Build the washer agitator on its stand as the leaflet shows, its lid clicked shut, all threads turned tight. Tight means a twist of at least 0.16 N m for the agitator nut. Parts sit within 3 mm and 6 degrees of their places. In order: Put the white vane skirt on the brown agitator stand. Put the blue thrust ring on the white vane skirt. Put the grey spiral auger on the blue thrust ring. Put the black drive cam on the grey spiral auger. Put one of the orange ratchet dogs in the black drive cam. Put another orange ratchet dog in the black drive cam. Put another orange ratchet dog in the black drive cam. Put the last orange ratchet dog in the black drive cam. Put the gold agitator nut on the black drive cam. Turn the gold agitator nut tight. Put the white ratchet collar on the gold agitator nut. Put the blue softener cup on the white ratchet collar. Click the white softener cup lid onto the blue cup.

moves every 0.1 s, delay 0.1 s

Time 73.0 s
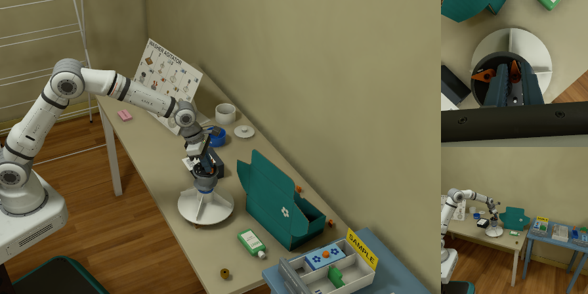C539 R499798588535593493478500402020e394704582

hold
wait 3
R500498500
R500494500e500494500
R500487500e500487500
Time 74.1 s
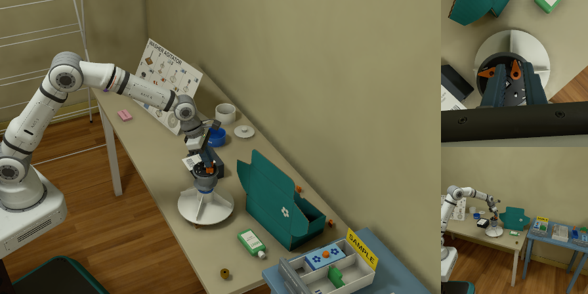C539 R499789588535593493478500402020e393694582

R500477500e500478500
R499480499e500478500
R499479499e500478500
R500477500e500478500
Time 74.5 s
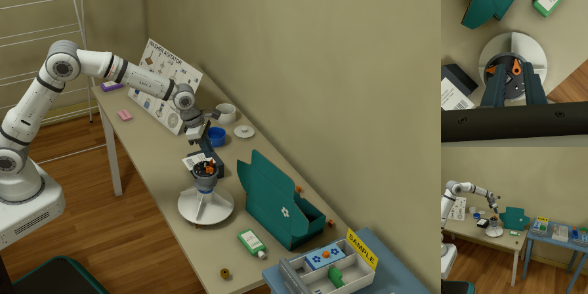C539 R500780588535593493478500402020e393687582

R500477500e500478500
R500478500e500478500
R500479500e500478500
R500479500e501478500
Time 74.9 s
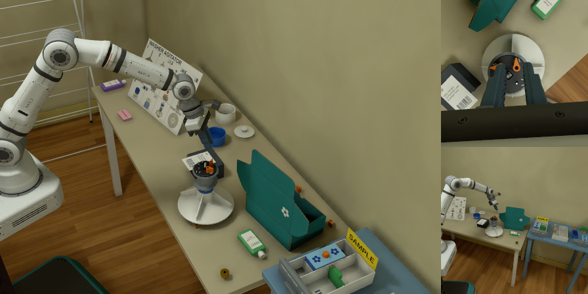C539 R499771588535593493478500402020e393678582

R500481500e501478500
R500485500e502480500
R500492500e502488500
hold
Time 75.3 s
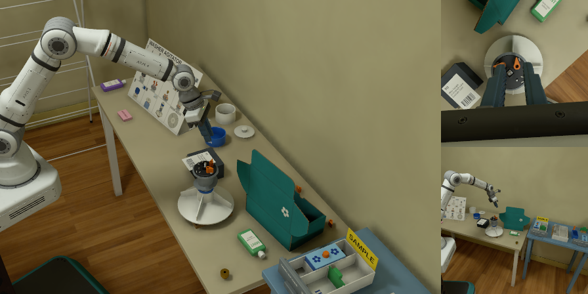C539 R499764588535593493478500402020e394670582

hold
hold
hold
hold
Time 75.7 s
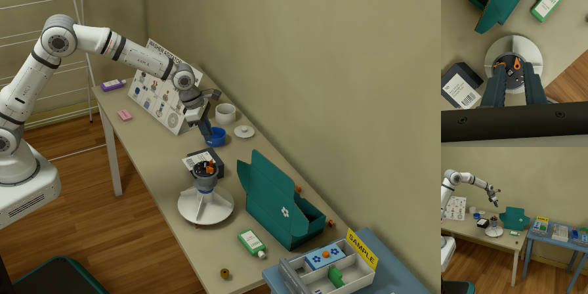C539 R499763588535593493478500402020e394669582

B502500498
B505500493
B510500486
B516500476
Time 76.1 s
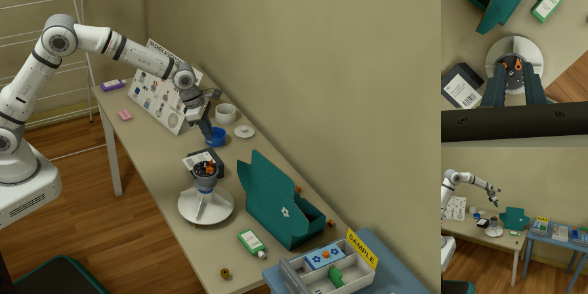C539 R500763588535593493478500402020e395669583

R500500499 B522499467
R501500499 B527499458
R501500499 B531498451
B536497444
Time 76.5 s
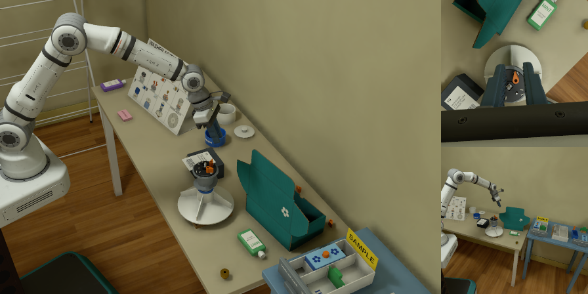C539 R508763583534593490472500404020e401668584

B540496437
R501500499 B544495432
B547494428
B550492427
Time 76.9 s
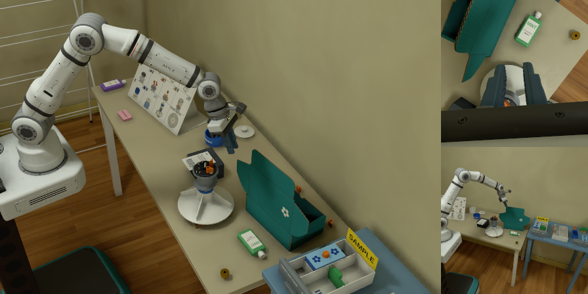C539 R520763568533593485458500409020e414669585

B552490427
B553490429
B554489431
B555487434
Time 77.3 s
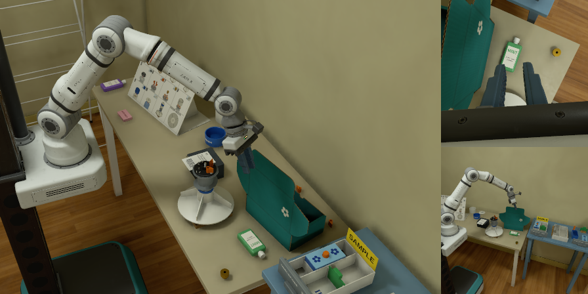C539 R532763544529593479441500419020e431669582

B554486433
B552485433
R498498500 B552482438
B551480441
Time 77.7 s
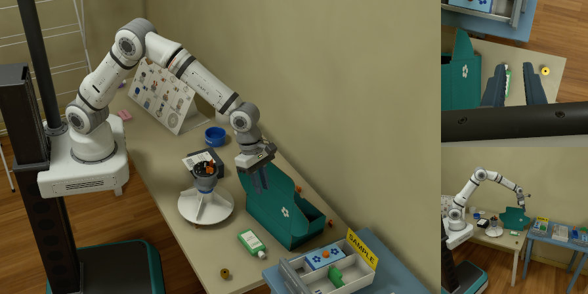C539 R541762521525593474427501432020e449669577

B549480441
B548478443
B547476450
B544475453
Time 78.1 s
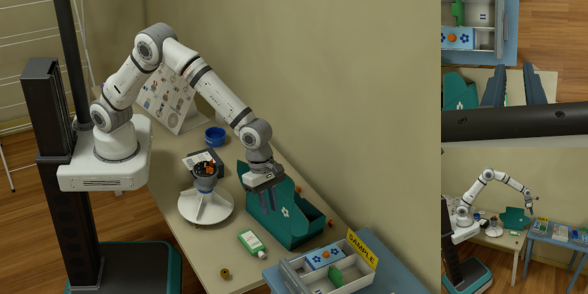C539 R545763500520593470416500445020e464669570

B541475457
R499498501 B537473466
B532473473
B526473479
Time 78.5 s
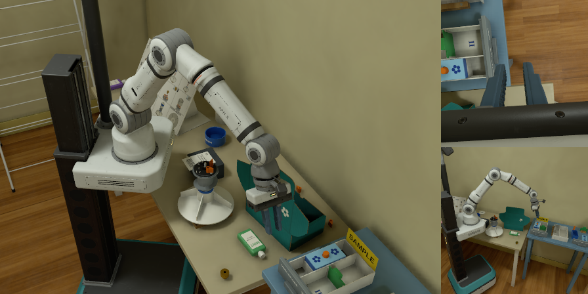C539 R545763483516593468410500457020e474669563

B521472487
R500500501 B515471495
B509470503
hold
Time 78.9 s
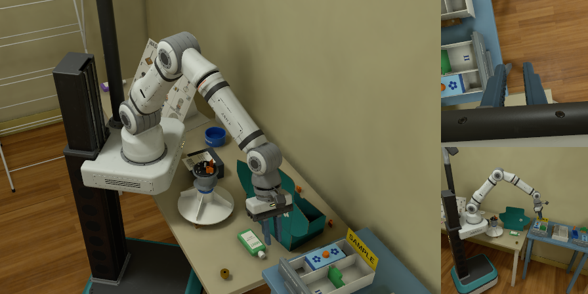C539 R544763475514593467407500462020e479669559

hold
R499499500
hold
hold
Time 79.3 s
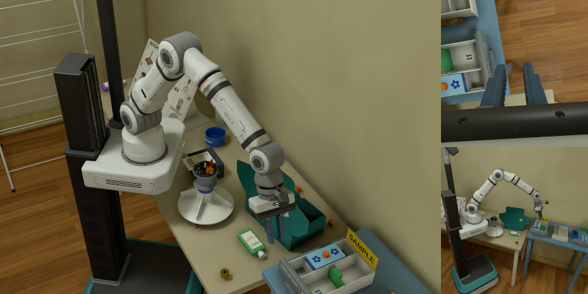C539 R546763476514593467408500461020e480669559

hold
hold
hold
R502500501500499500503 B500500500
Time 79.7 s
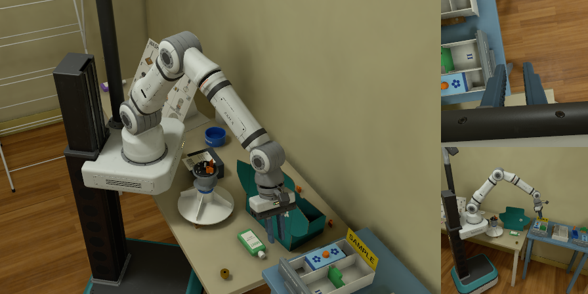C539 R546763477514593467408500461020e480669559

R510503509501495501500
R521506518501490503506
R535510531502484505500
R544514540503479506504
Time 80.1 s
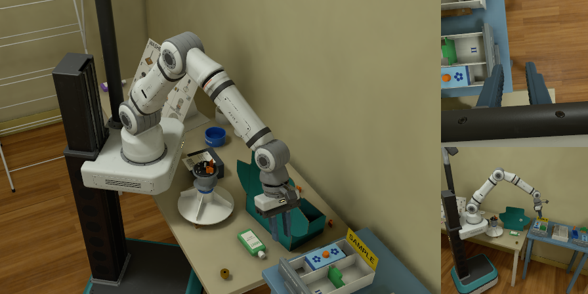C539 R554765483515594471414498449026e484670560

R546514547504476506500
R546514550504476506504
R544515552503476506500
R542515553503475506504
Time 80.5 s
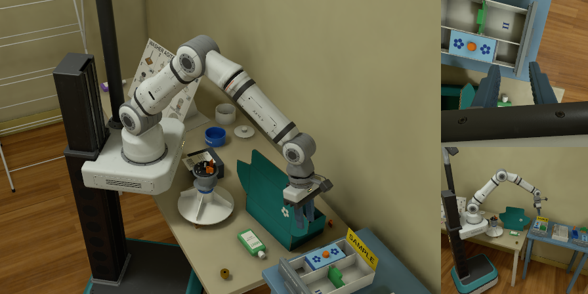C539 R573771503514597480436494424034e495675564

R539514555503475506500
R537514557503475506503
R534516558503476506500
R532519558503476506500
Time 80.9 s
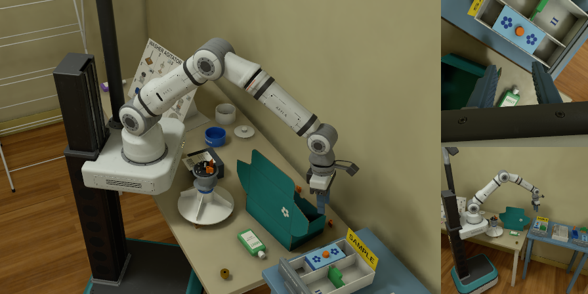C539 R589777526511599489467493406041e505680571

R528524557503477505500
R526529556503477504503
R522536553503479504500
R519541551502480504500
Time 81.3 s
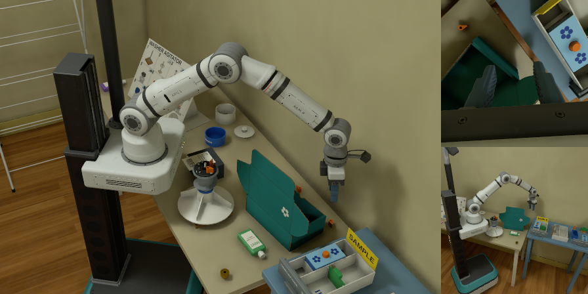C539 R598787546507600495495495400044e513685576

R515546548502482504500
R513549544502483504500
R511554538502486503500
R511556533502488502500
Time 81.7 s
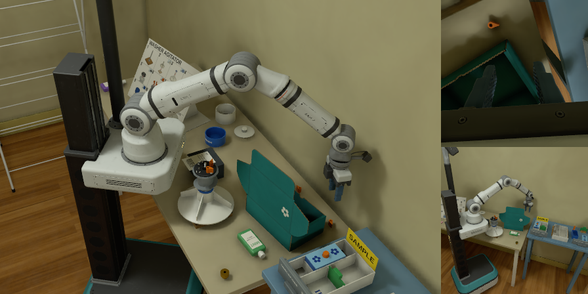C539 R605806565502600499521498402044e524697583

R508554523501492501500
R506548513501496501500
R504538506
R503527503
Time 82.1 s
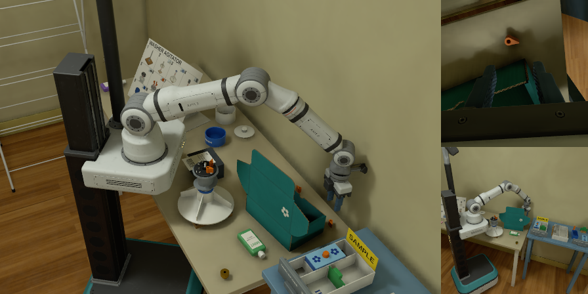C539 R608829574499600500530501405044e534715586

R502513501500500499500
R500504500
hold
hold
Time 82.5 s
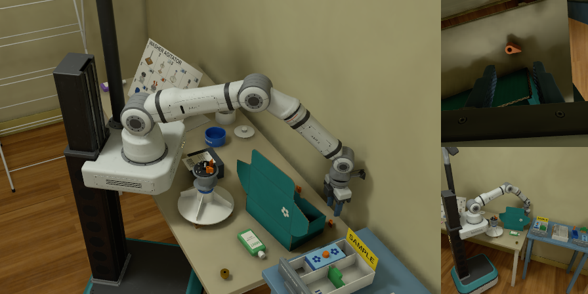C539 R608833574500600500530500405044e534717586

hold
hold
hold
R499499499
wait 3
